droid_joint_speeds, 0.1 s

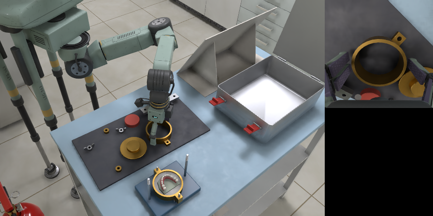R joints -50 103 77 113 72 96 101, 657 -62 26, 0 0 -100, 24 -97 0, 112. Torso joints 574. Base. Camera 1025 -643 862, -36 59 -72, 85 53 1

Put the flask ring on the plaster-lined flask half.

[0.00, 0.00, 0.00, 0.00, 0.00, 0.00, 0.00, 0.07, 0.000, 0.000, 0.000, 0.00]
